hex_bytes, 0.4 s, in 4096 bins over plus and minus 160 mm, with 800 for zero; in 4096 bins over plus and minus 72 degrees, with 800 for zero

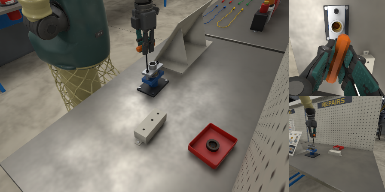R -15 369 696, 0 100 0, 58 0 -81, 16. Base. Camera 1458, -4 67 74, 100 6 0

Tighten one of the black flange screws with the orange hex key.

7FD80E80580C805284FFF800800800
